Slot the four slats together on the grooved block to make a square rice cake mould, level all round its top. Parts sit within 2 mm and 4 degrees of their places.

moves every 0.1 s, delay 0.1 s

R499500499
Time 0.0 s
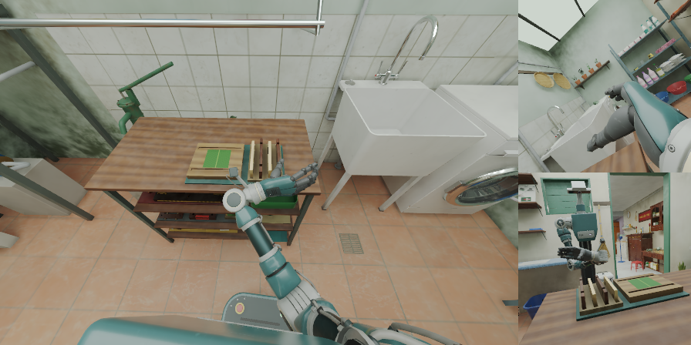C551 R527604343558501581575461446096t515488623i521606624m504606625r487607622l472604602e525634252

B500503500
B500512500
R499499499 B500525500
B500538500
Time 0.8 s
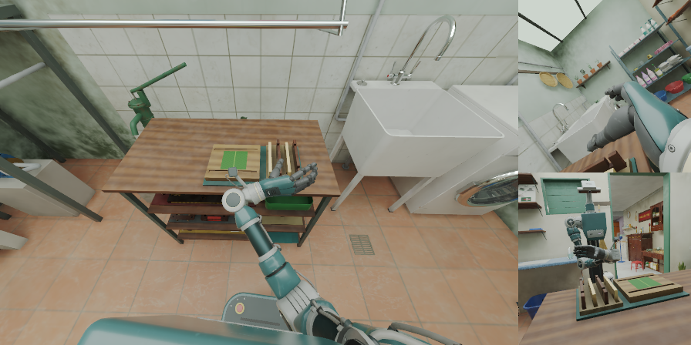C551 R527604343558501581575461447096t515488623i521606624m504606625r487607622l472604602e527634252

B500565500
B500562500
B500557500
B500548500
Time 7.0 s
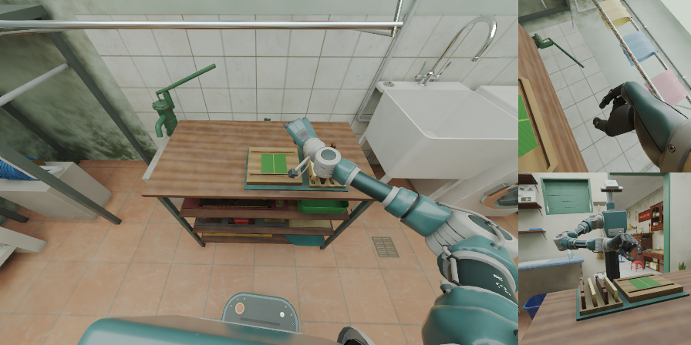C551 R529607389498555584442431544006t521529625i521565625m505534576r491533567l480533563e600587278

R497496502501490494500
R498497501501487492500l501500500
R500501500500484490500
R503503499498482487500
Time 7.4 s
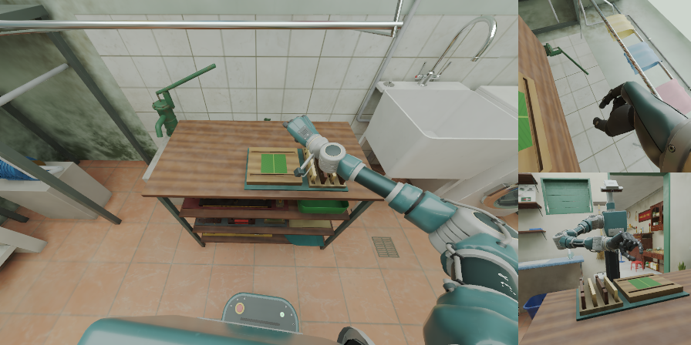C551 R528606390491554584432435534006t521529625i521565625m505534576r491533568l480534560e601585279

R508506497496482485500e505482504
R514510494494482483500e505484502
R521515490491483482500e505486501
R527515489489485482500e505485500
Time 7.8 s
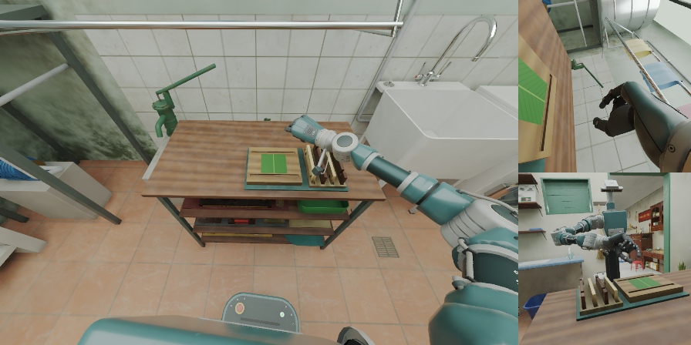C551 R531609389482560578414452517006t521529625i521565625m505534576r491533568l481534561e603578280

R533516487487487481500e504485501
R536516485485489482500e503485502
R538514484485492483500e503487501
R537510484486494485500e503488500
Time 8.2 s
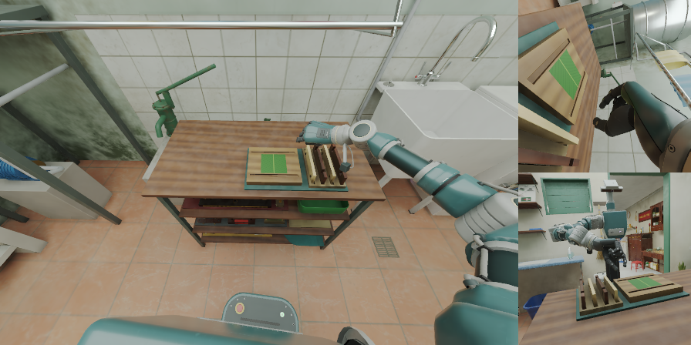C551 R544617384486576563403478505006t521529625i521565625m505534576r491533568l481534561e605572280

R534507485488496487500e502490501
R527505487490497490500e501493501
R518502491493498493500
R509501495496499496500
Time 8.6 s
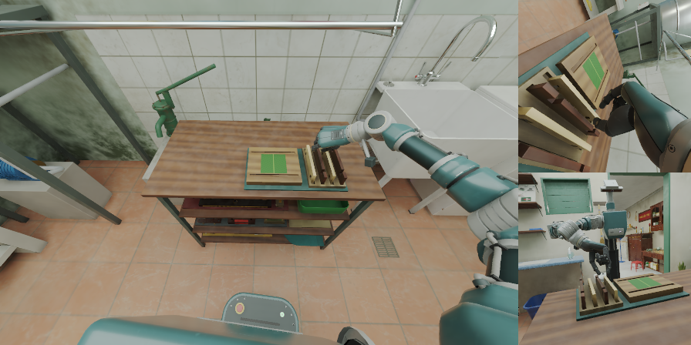C551 R559620378497587549400496501006t521529625i521565625m505534576r491533568l481534561e607568279

R502499498498500498500
hold
hold
hold
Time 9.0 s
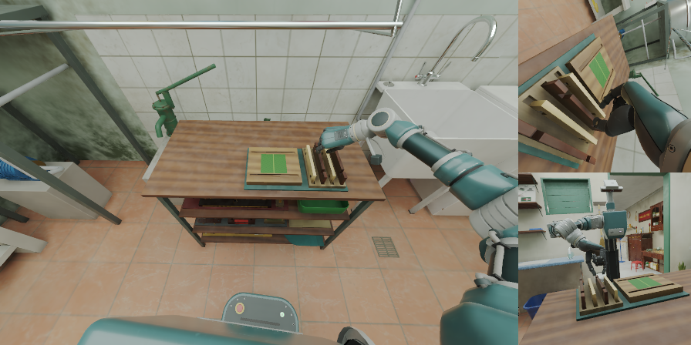C551 R562621377500589545400500500006t521529625i521565625m505534576r491533568l481534561e607567280

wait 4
R499503498500501500500
R499507497
R500513497
R500517498500501500500
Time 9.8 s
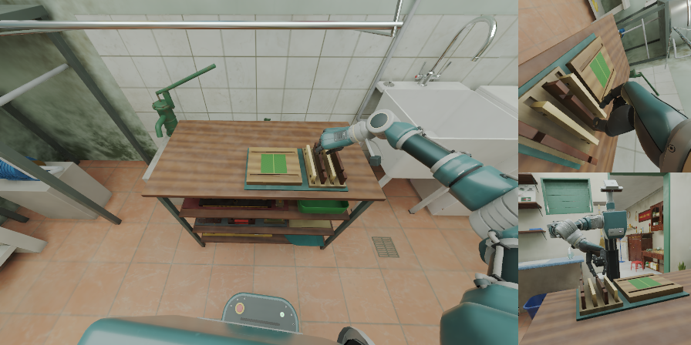C551 R562622376500589545400500501006t521529625i521565625m505534576r491533568l481534561e607568279

R499520499
R499519499
R499513499
R499507499
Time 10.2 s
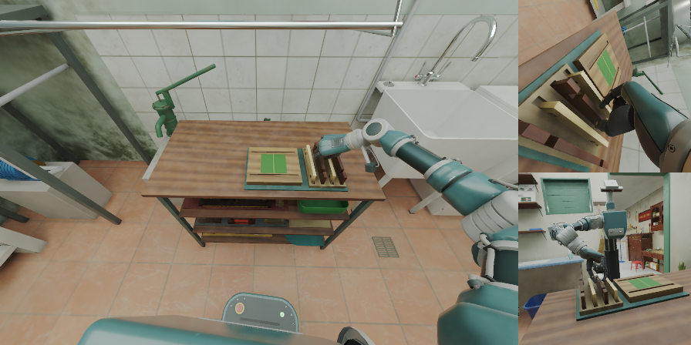C551 R562630376501589545400500502006t521529625i521565625m505534576r491533568l481534561e606571279

R499502499
hold
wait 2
Rt500508500i500494499
Ri500491497
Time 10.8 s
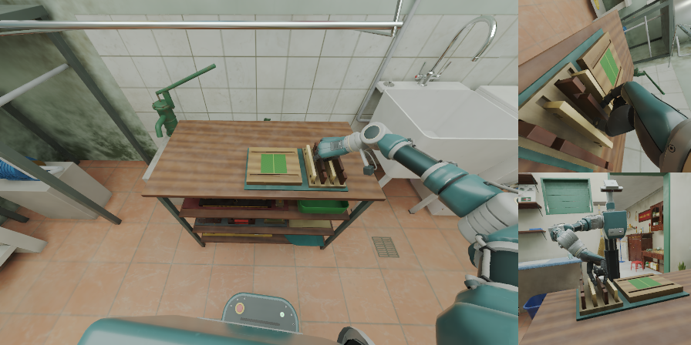C551 R562632376501589545400500502006t521529625i521565625m505534576r491533568l481534561e606572279

Rt500508500i500491497
Ri500491497
Rt500508499i500491497
Rt500513497
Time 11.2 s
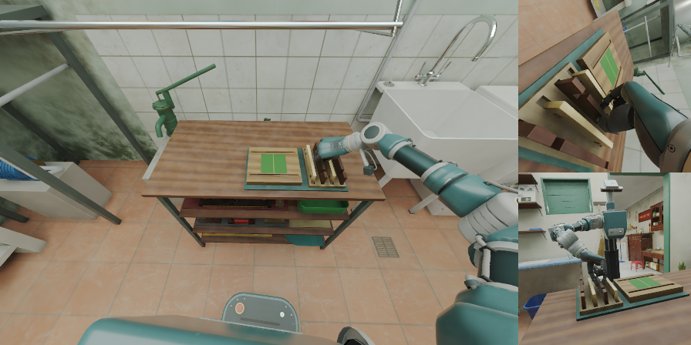C551 R562632376501589545400500502000t521535625i522558623m505534576r491533568l481534561e606572279

Rt500516495i499492496
Rt501517495
Rt502515495
Rt502515495
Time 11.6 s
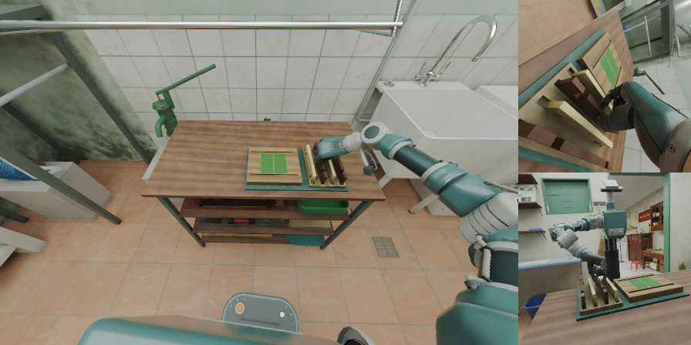C551 R562632376501589545400500502000t521537625i522559623m505534576r491533568l481534561e606572279

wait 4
R498499499
hold
hold
hold
R498496499
R498491499
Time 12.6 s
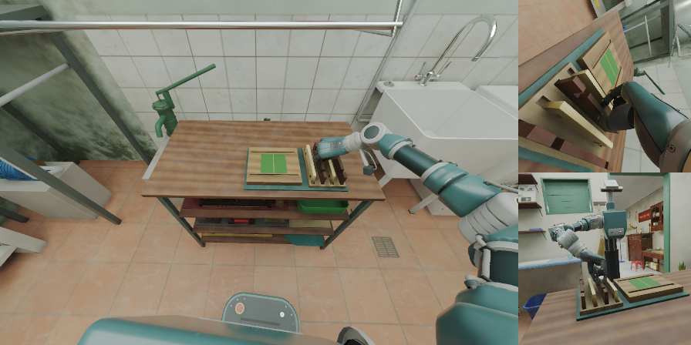C551 R562632376501589545400500502000t521538625i522560624m505534576r491533568l481534561e606572279

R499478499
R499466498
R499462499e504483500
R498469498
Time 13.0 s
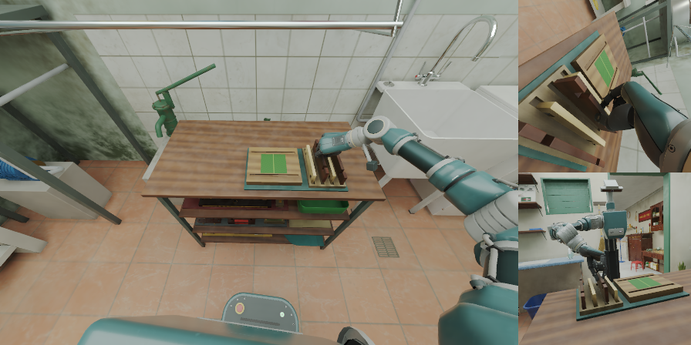C551 R562625376501589545400500502000t521538625i522560624m505534576r491533568l481534561e607569279

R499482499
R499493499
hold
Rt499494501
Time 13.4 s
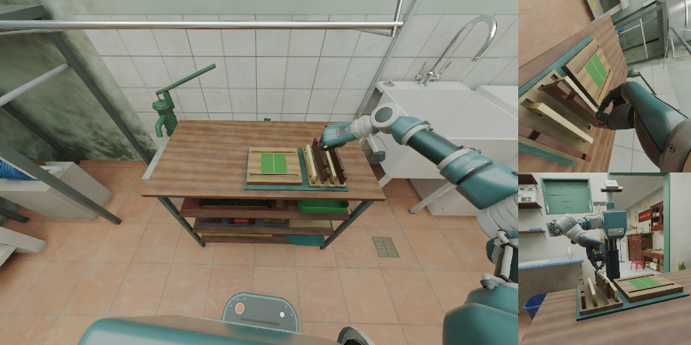C551 R562616376501589545400500502000t522544623i521555622m505534576r491533568l481534561e608565279

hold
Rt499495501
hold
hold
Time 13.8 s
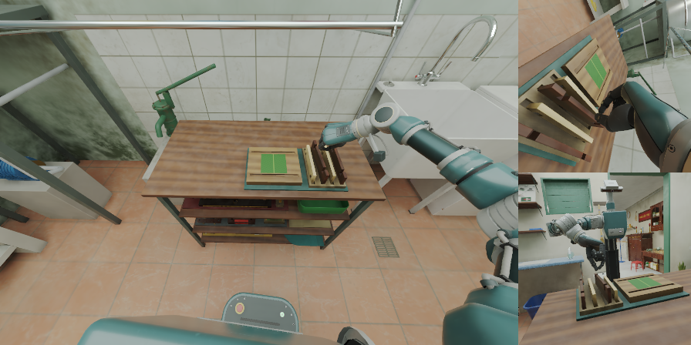C551 R562616376501589545400500502000t521538625i521551620m505534576r491533568l481534561e608565279

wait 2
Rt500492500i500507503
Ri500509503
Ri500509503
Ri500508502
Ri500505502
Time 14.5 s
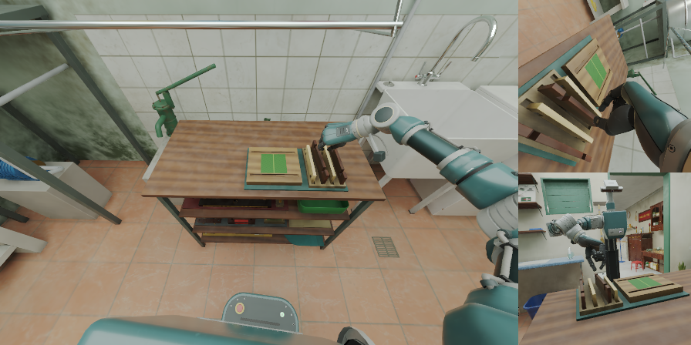C551 R562616376501589545400500502001t521531625i521558623m505534576r491533568l481534561e608565279

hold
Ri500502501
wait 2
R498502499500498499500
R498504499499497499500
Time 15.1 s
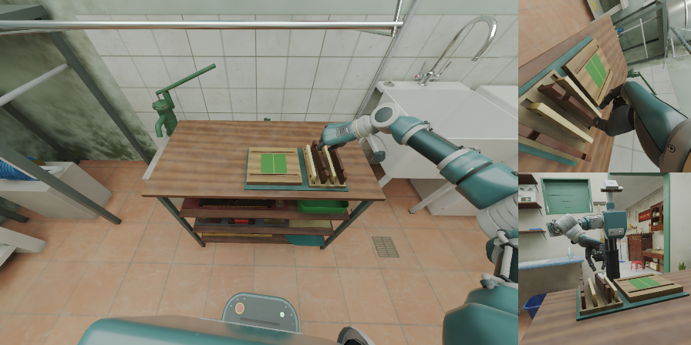C551 R562616376501589545400500502004t521530625i521564625m505534576r491533568l481534561e608565279

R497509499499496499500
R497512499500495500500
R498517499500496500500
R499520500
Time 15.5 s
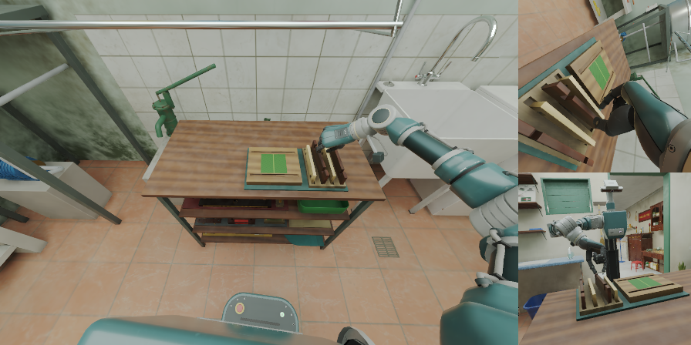C551 R561620376499590544400500496004t521530625i521564625m505534576r491533568l481534561e606567280

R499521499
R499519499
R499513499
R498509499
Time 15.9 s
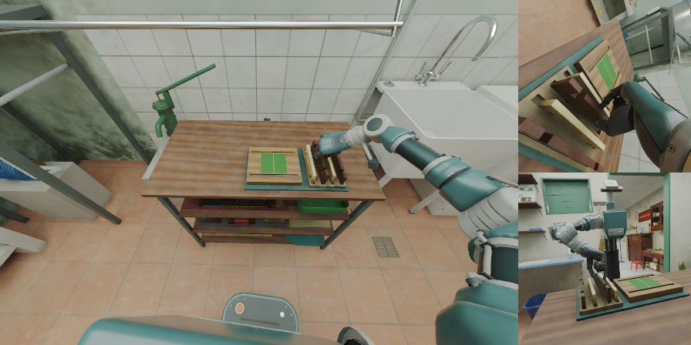C551 R561628376498590544400500495004t521530625i521564625m505534576r491533568l481534561e605571281

hold
hold
hold
Rt500507500i500496500
Rt500508500i500491497
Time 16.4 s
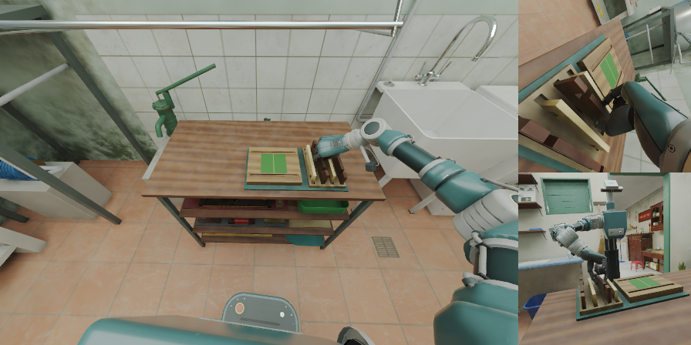C551 R561630376498590544400500495004t521530625i521564625m505534576r491533568l481534561e604572281

Rt500508500
Ri500491497
Rt500508499i500491497
Rt500512497
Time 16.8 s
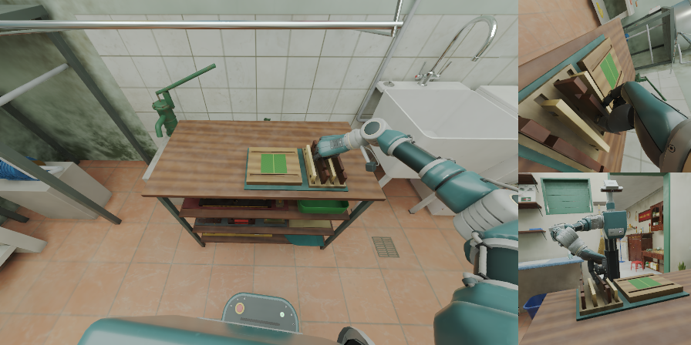C551 R561630376498590544400500495000t521535625i521558623m505534576r491533568l481534561e604572281

Rt500516495i500491496
Rt501516495
Rt502516495
Rt502516495i499490496
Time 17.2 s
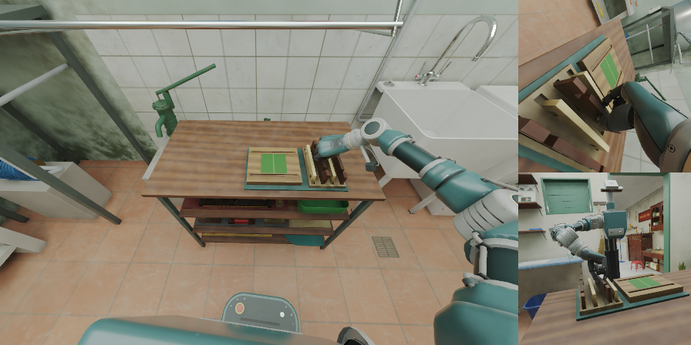C551 R561630376498590544400500495000t521537625i523559624m505534576r491533568l481534561e605572281

hold
hold
R499497499
R499493499
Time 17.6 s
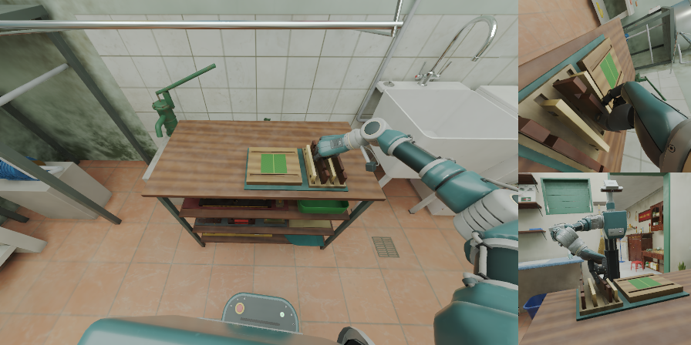C551 R561630376498590544400500495000t521538625i523559624m505534576r491533568l481534561e605572281

R499482499e502490501
R499473499e503487500
R499470498e503486501
R498474498
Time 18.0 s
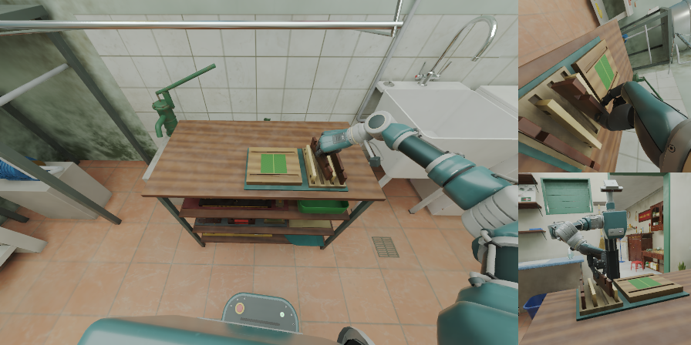C551 R561623376498590544400500495000t521538625i524560624m505534576r491533568l481534561e605569281

R499484499
R499493499
hold
hold
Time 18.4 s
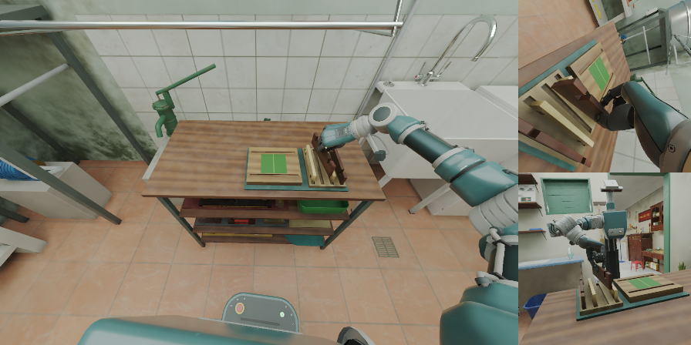C551 R561618376498590544400500495000t521538625i524560624m505534576r491533568l481534561e606566281

hold
R497498499500501500500
R495496500500503500500
R490493502500508499500
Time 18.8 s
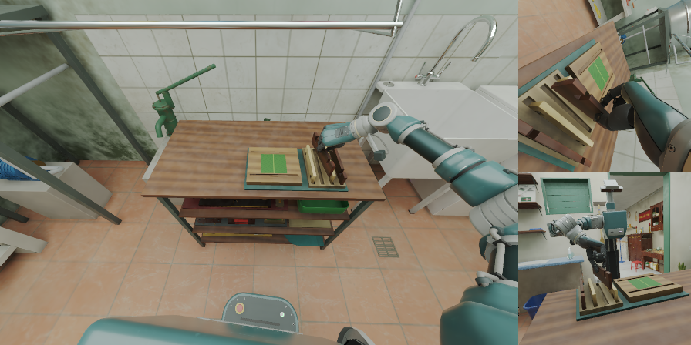C551 R561618376498590544400500496000t521538625i524560624m505534576r491533568l481534561e606566281

R485491504501514499500
R480492505501518500500
R478495505501519501500
R477497506500520500500
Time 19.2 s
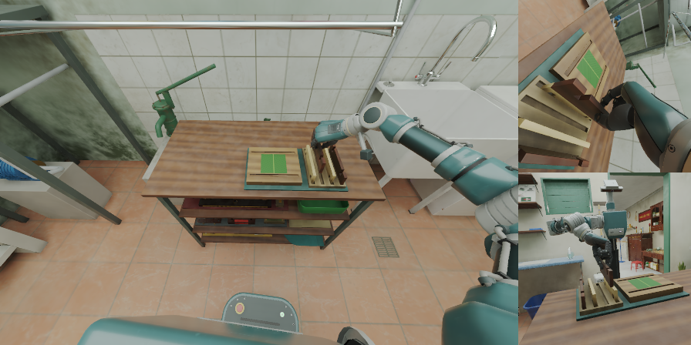C551 R555615378508590544401501516000t521538625i524560624m505534576r491533568l481534561e607564281

R477499506500520500500
R478498506501521500500e492487512
R478499505501521500500e489488515
R478499506501521500500
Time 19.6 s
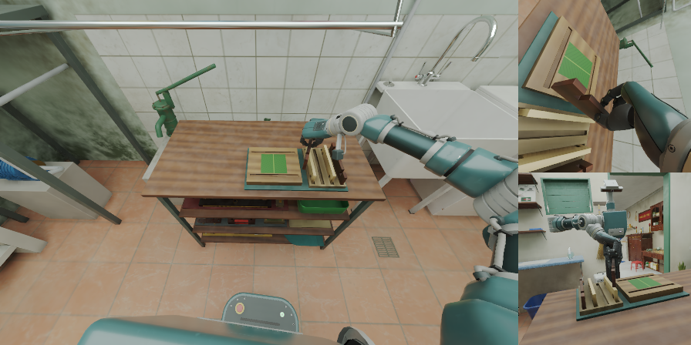C551 R547615381520589540410501543000t521538625i524560624m505534576r491533568l481534561e604559284

R478500506500520500500
R478499507500520500500
R479498507501521500500
R478499507501521500500
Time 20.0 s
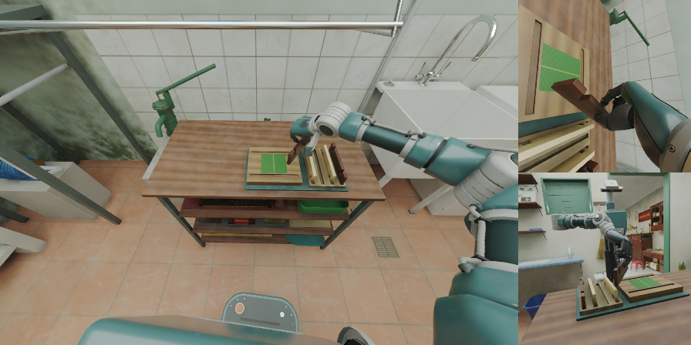C551 R539615383531589533425501567000t521538625i524560624m505534576r491533568l481534561e599557291

R478499507501521500500
R478499507500521500500
R479499507500521500500
R479499507501520500500e469500520
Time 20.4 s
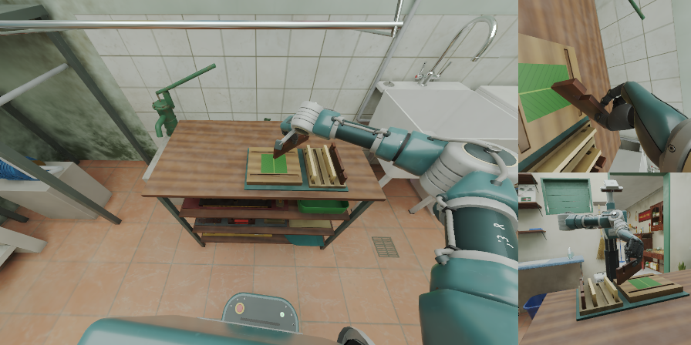C551 R531615386539589523448501585000t521538625i524560624m505534576r491533568l481534561e589559299

R479499507501520499500
R479499507501520499500
R479500507500521500500
R479500507500520500500
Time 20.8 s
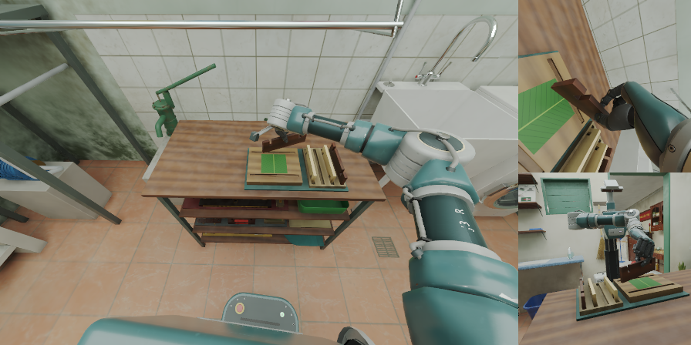C551 R524615389545589512474500597000t521538625i524560624m505534576r491533568l481534561e575560307

R480500507500520499500
R482502506500518499500
R484505505501515500500
R489511503501510500500
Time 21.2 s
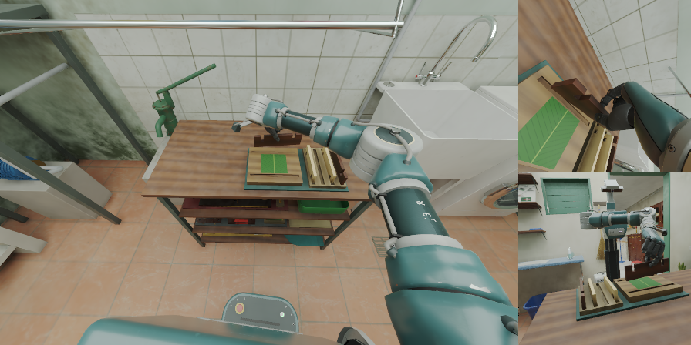C551 R517616391546589499501501600000t521538625i524560624m505534576r491533568l481534561e559561312

R493516502501507499500
R497516501
R498513499500501500500e494505500
R499508499e497502500
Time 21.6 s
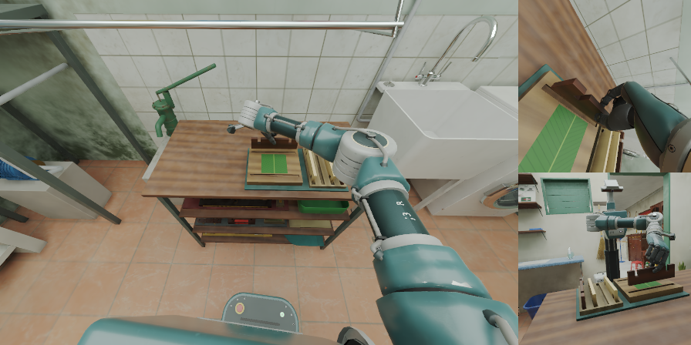C551 R514622392547588496510500600000t521538625i524560624m505534576r491533568l481534561e551565313

R499504499
hold
hold
hold
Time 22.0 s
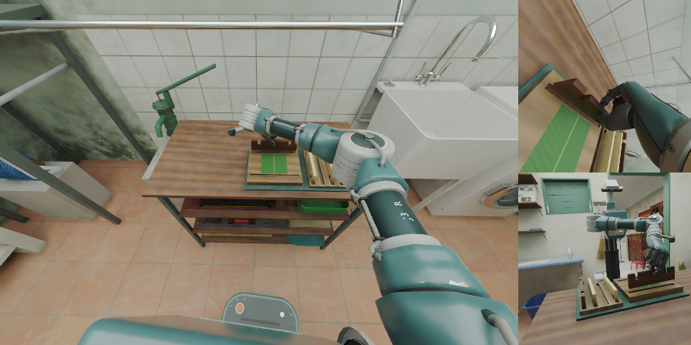C551 R514624392546588496510500600000t521538625i524560624m505534576r491533568l481534561e550566313

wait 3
R499500499
R499501499500501499500
R499504499
R499506500500501499500
